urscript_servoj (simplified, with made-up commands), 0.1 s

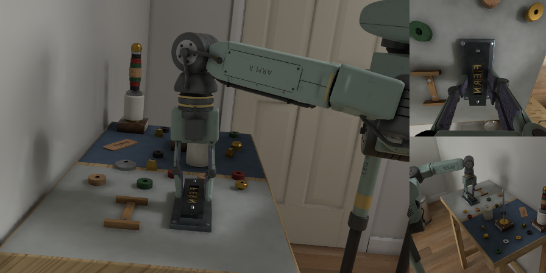R joints -50 108 81 101 73 100 62, 705 -2 906, -2 10 -99, -90 42 7, 39. Torso joints 573. Base. Camera 1009 644 1219, -42 -86 -28, -91 41 9
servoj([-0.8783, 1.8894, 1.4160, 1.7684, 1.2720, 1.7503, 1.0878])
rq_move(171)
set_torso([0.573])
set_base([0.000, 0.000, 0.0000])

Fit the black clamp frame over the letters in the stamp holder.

servoj([-0.9121, 1.8792, 1.4019, 1.8212, 1.3023, 1.7057, 1.0675])
rq_move(188)
set_base([0.000, 0.000, 0.0001])
